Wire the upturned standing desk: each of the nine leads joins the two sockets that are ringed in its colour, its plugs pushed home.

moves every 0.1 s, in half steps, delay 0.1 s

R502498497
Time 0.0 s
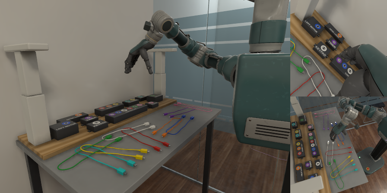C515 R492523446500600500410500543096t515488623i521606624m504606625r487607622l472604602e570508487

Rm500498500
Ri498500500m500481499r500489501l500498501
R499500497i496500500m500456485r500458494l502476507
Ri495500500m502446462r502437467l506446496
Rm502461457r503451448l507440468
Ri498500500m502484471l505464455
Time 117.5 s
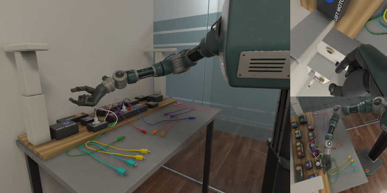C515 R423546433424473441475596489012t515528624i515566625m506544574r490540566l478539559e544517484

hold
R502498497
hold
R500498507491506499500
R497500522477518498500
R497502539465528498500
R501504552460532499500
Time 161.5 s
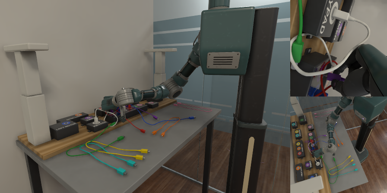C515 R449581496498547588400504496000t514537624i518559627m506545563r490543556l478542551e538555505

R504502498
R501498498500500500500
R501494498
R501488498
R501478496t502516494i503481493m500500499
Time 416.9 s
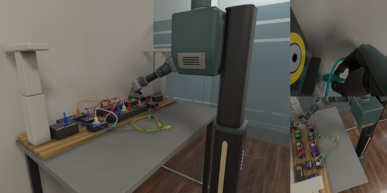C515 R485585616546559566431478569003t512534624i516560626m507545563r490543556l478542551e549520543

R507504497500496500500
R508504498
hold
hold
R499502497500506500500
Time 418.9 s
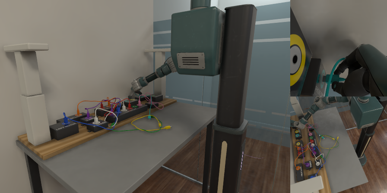C515 R485585616545559567430477567002t511534624i516559626m507545563r490543556l478542551e549520543

R502476497500496500500e506480512
R502470497500492500500t505520493i503478491e516478516
R504476498t505514496i502485495e512488511
Re502500501
R499498497
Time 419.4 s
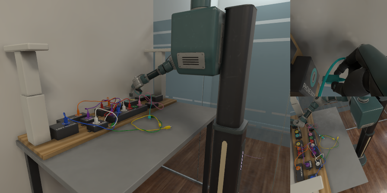C515 R485580616543559568427478565004t512533625i515560626m507545563r490543556l478542551e553516546

hold
hold
hold
R500504493497500501500
R498510489494500501500
R497512491
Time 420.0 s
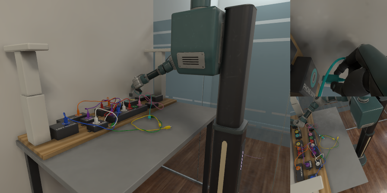C515 R485581616543560568427478565004t513533625i516560627m507545563r490543556l478542551e553516546

R501512496
R503508499500494500500
R503504502500492500500
R504502505500502500500
R501502506500514500500
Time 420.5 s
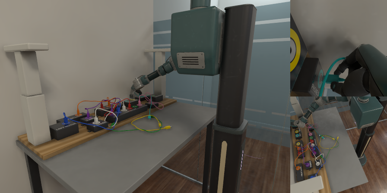C515 R485584616540561568425479563004t513533625i516560627m507545563r490543556l478542551e553517546

R501502503500504500500
R503502499500490500500
R506502499500498500500
R501504496500510500500t504517495i503482494
R499506494500508500500t504519494i504480493
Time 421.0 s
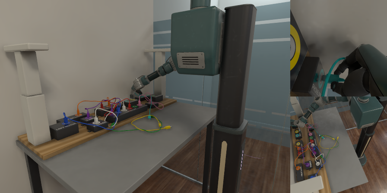C515 R485584617541561567426479564004t513533625i516560627m507545563r490543556l478542551e552518545

R503506492500498500500t504522492i504477491
R506506495500494500500t505523491i503474489
Rt506525491i499473488
Rt509524491i498474488
Rt510518495i502479492
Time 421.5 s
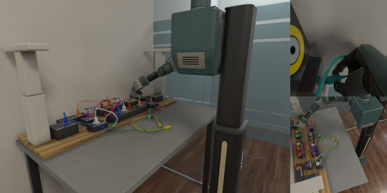C515 R485586617542561567427479565001t506536623i518559627m507545563r490543556l478542551e552519544

R499496494t510513497i502485495
hold
hold
hold
hold
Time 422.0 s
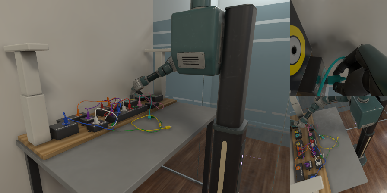C515 R485586616542561567427479565002t508534624i517559627m507545563r490543556l478542551e552519544

hold
hold
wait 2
R501498498
R503496499
R503492499
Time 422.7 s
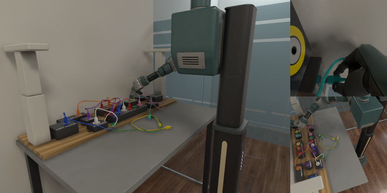C515 R485586616542561567427479565003t509534625i517559627m507545563r490543556l478542551e552519544

R501486498
R498474496
R498468496
R498476496
hold
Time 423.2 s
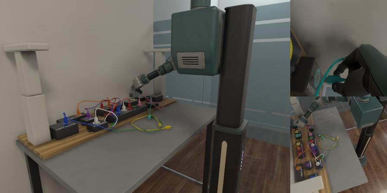C515 R485581616542561567427479565003t510533625i517559627m507545562r490543556l478542551e553517546

hold
hold
hold
R499498494490502508500
R499500494480504515500
R499502494475506519500e513490506
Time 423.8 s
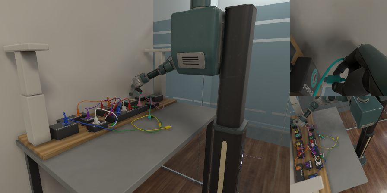C515 R485581616541564565428480566003t510533625i517559627m507545562r490543556l478542551e554516546

R500506493476504517500
R499506494485502511500
R501506496
R499506497
R501504498500500500500
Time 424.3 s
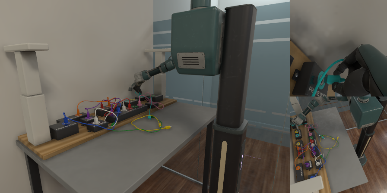C515 R484583615535578552432482571003t510533625i517559627m507545563r490543556l478542551e557515547

R503504499500496500500
R506504502500494500500
R505504503500502500500
R502502504500512500500
R501502503500504500500
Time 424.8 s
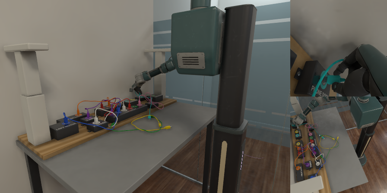C515 R485584616534578553431483571003t510533625i517559627m507545563r490543556l478542551e557516547

R502502501500490500500
R504502501500496500500t507517495i502483494
R499504497500510500500t507519494i502481493
R497504493500508500500t507521493i503478491
R501506491500498500500t508524492i504476490
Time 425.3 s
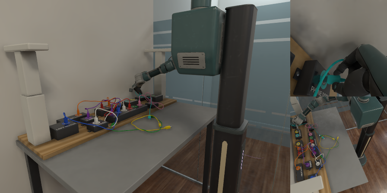C515 R485585617536578551433483573003t509534625i516559627m507545563r490543556l478542551e555516546

R506504495500494500500t508526491i504474489
Rt509528489i504472487
hold
hold
R499502497500510500500t509529489i505471487
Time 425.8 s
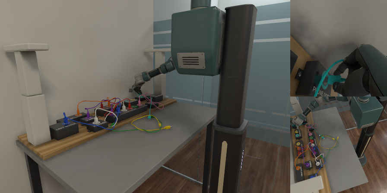C515 R485585616535578552432483571002t508534624i516559627m507545563r490543556l478542551e556517547

R498504496500516500500e466502489
R499504497500502500500
R506504499501488498500
R509504497500496500500
R505504493500510500500
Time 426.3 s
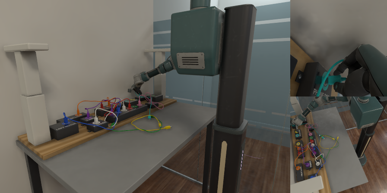C515 R484585616535578552433482572001t507535624i516559627m507545563r490543556l478542551e555516546

R502506494498508499500
R503506495499498497500
hold
hold
hold
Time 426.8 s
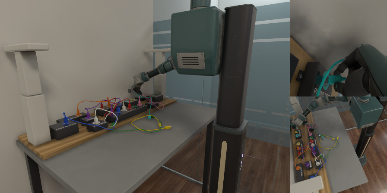C515 R484586616537578551435482573001t507536624i516559627m507545563r490543556l478542551e554516546

R501502498500514500500
R498502499500526500500
R501502498498510499500
R510502500498490499500
R511502498500496500500
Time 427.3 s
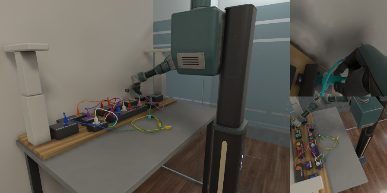C515 R483586616541578548441482579001t507536624i516559627m507545563r490543556l478542551e549517544

R503504492500510500500
R498506492
R503506495498500499500
hold
R507504497500498500500
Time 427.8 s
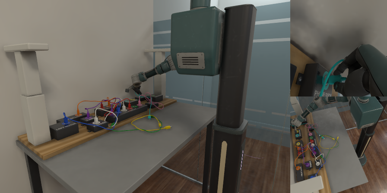C515 R484585616541578548441482579001t507536624i516559627m507545563r490543556l478542551e550518544

R505506496
hold
R505504496
R504500498
R501496498
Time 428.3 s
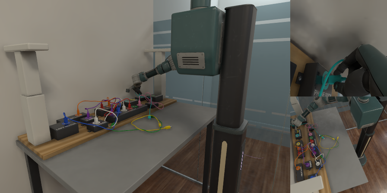C515 R484585616540578548441482578001t507536624i516559627m507545563r490543556l478542551e551518545

R501492498
R502486497500498500500
R504476498500488500500t510524492i504474489
R505470496500478500500t509517495i502481493
R505478496500484500500t509514496i502484494
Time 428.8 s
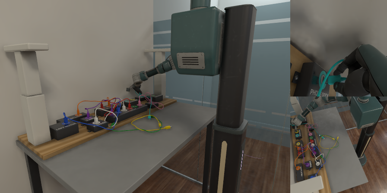C515 R484583616539578549438482576002t507535624i516559627m507545563r490543556l478542551e553516546

hold
R498498496500498500500i503484495
hold
hold
hold
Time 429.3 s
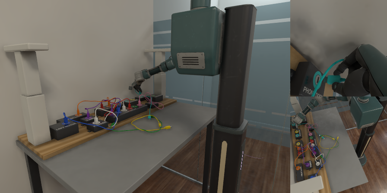C515 R484581616535578552432483571003t510534625i516559627m507545563r490543556l478542551e558514548

hold
Rt506513497i501486495
Rt506511497i501488496r500500501
Rt506510498i501489497m500500502l501500501
Rt505510498i501490497m500500503r500499502l501499502
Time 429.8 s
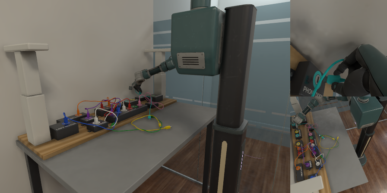C515 R485581616535578552432483571004t511533625i516559627m507545563r490543556l478542551e558514548

Rt504509498m499500503r500499503l501499502
Ri501490497m499500503l500499502
Rl500500502
Rt504510498
hold
hold
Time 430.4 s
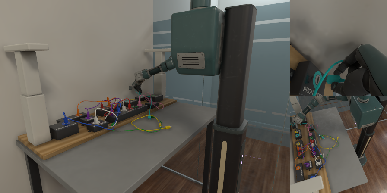C515 R485581616535578552432483571004t512533625i516560627m506544567r490542559l478541554e558514548

R499502494503496492500e487496498
R498506492507492486500
R497508491510490482500
R498508492509490484500
R499504494
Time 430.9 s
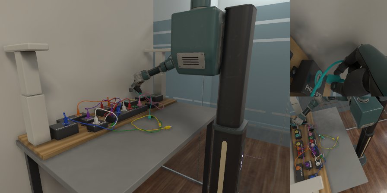C515 R484582616538574556429485568004t512533625i516560627m506544567r490542559l478541554e556514547

R501500496502496497500
R501498498
hold
Ri501489497
R498496492501500496500t503511497
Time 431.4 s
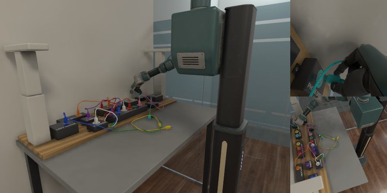C515 R484583615539570560425487565004t512533625i516560627m506544567r490542559l478541554e555514547

R499496487500500493500i501488496l501500499
R500502490499500494500
R501508496
R503508499500496500500
R504504501500492500500
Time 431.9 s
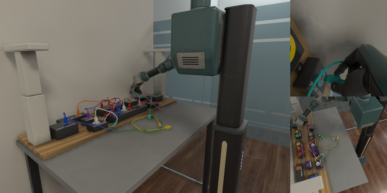C515 R484583614542569559424490565004t512532625i515559627m506544567r490542559l479541554e554515547

R505502503500502500500
R501502506500512500500
R498502503500504500500
R503502502500490500500
R506502499502498501500
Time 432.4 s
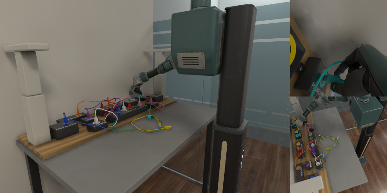C515 R484585616543569558426490566004t512532625i515559627m506544567r490542559l479541554e553516546

R502502494502510501500
R498504492500508500500t503513497i502487497m500500499r500500499
R503504492499498497500t503512497i502488497
R506504495500494500500t504513497i502486496m500500498r500500499l500500499
Rt504515496i503484495m500500498r500501498l500501499
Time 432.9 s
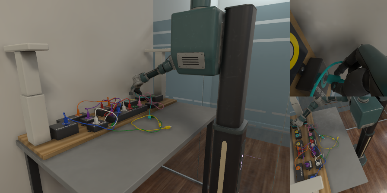C515 R484585615543569559425490566004t512533625i515560627m506544566r490542559l479541553e553516546

Rt504516495i503483494m500500498l500501498
Rt504517495i503482494m500500498
R501502498499502497500t504521493i503479492
R500502500499508497500t505525491i504475490r500500499
R498502499500510500500i505474489
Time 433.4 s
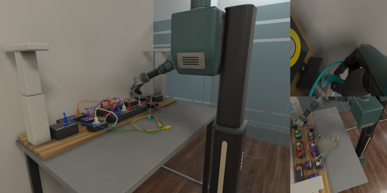C515 R484585615542569560424490565004t512533625i515559627m506545564r490543557l478542551e553516546

R503502499500498500500
R509504501500486500500t506525491
R508504498500494500500
R503504495500508500500
R499506494
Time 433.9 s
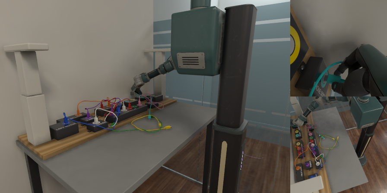C515 R485585616541568560424489564003t511534625i515559627m506545563r490543556l478542551e554516546

R504506498498500499500
R507504497498496499500
hold
R506504499
hold
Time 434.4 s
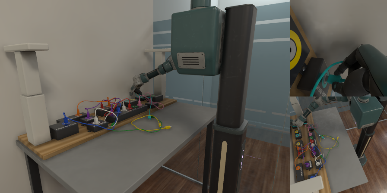C515 R484586615542569559425490565003t510534625i515559627m506545563r490543556l478542551e553517546

Rt507529489i505470487
R508508498t509539481i508461478
R511512498500500500500t509541480i508459477e500500500
R514514497500496500500t510540480i508459476
R515516496498494499500i508458476
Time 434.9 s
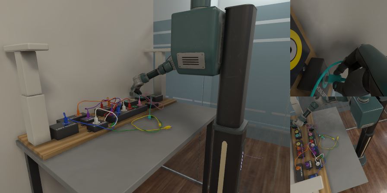C515 R484586615542569560425490565002t509535624i516559627m506545563r490543556l478542551e553517546

R515518496498504499500
R512518496499514497500
R512520496498508496500
R515520496497498498500
R517518497
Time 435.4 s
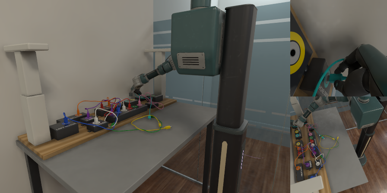C515 R484587614543568559426489566000t507540623i515563627m506545563r490543556l478542551e552517545

R515516496
R516516499
R518516503
R516516501t512529484
R512516496
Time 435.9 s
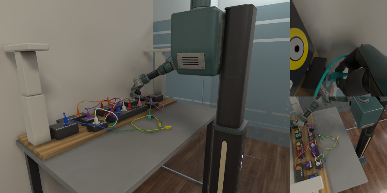C515 R485587614541569560425488565000t507545621i515568628m506545563r490543556l478542551e553517546

R513514495
R514514497
R514512500
hold
hold
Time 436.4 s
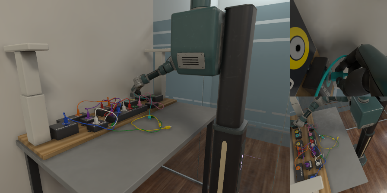C515 R485588614541569560425489565000t507546621i515568628m506545563r490543556l478542551e554517546

R509506501t511522489i507455480m500501499
R505498503t511518493i507459484
R502490504t510515494i505463486
R499486504t509514495i504466488
Rt508516494i504471489
R501494498501500498500t507516494i502474490
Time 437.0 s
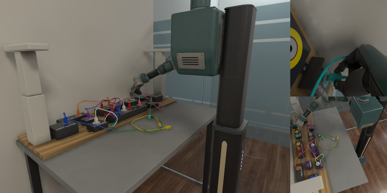C515 R485586616542569559425490565000t510539624i518563628m506546562r490543556l478542551e553516546

Rt506516494i500475491
Rt505516495i498477492
hold
Rt504515495
Rt505513496i501482494
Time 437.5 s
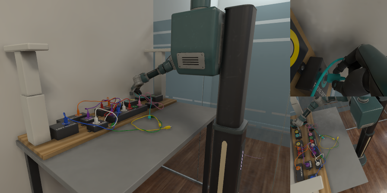C515 R485586616542569559425490565002t511536625i517561627m506546562r490543556l478542551e553516546

Rt506512497i503484495
Rt505510497i502487496m500499502r499500501l500500501
R502500497500496500500t506514496i503484495
R503502495500492500500t506517495i503481494m500500501
R503504495500496500500t505515496i502483494m500500499r500500499l500500499
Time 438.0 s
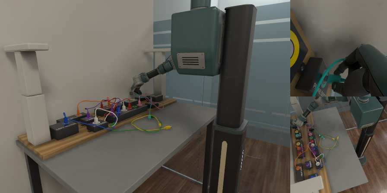C515 R484585615542569560424490565003t510534625i516560627m506545564r490543557l478542552e553516546

R502504497500508500500t506517495i502481493
R500504500500520500500t506519494i502479492m500500499
R499504502500524500500t506521493i503477491
R501504498t506523492i503475490
R505504496500496500500t507525491i505473489
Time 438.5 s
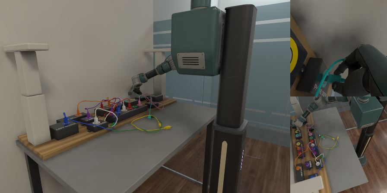C515 R484586616547569556430490571003t510534625i515560627m506545563r490543556l478542551e549517544

R506504495500486500500
hold
hold
hold
R506504495498490499500t509527490i505470487e510494507
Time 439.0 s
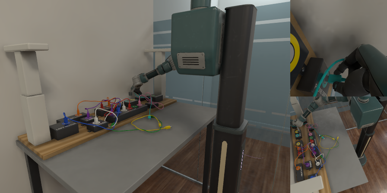C515 R484586615544569558427489568002t509535624i516560627m506545563r490543556l478542551e551517545

R507504493498484499500t509528489i505469486
R508504496500496500500
R504504498500514500500i505468486
R503506499498524499500
R503506499498522499500
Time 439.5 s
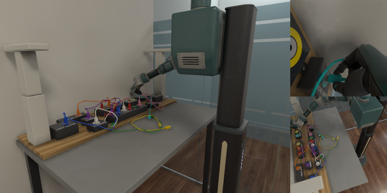C515 R484586615543569559426489566002t509536624i516560627m506545563r490543556l478542551e552516546

R507506497499506497500
R509506494501490498500
R511506495500488500500
hold
hold
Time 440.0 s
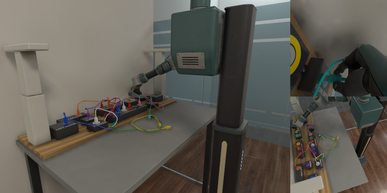C515 R484586615544568558427489568001t509536624i516561627m506545563r490543556l478542551e551517545

hold
R509508494498490499500t509531487i506465483
R510508492498484499500t509532486i506464482
R511508495498496499500
R508508498498514499500
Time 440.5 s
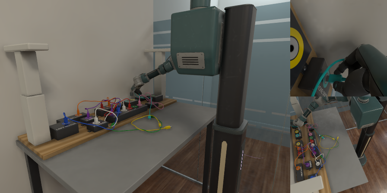C515 R484586615540569561423489563001t509536624i516561627m506545563r490543556l478542551e554516546

R504508501499524497500
R506508499499522497500
R509508497498506499500
R513508495498490499500
hold
